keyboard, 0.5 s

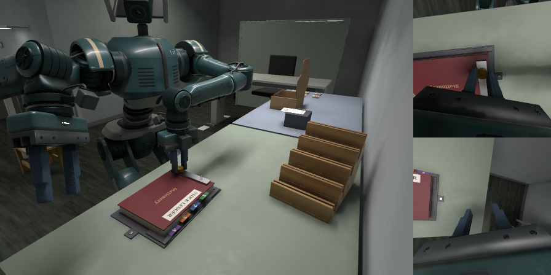R -234 226 306, 15 90 -42, -17 -39 -90, 46. L -78 356 607, 0 100 0, 78 0 62, 21. Base. Camera 410, 1 39 92, 100 -1 0

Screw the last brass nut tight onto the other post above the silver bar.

L> r1 z25
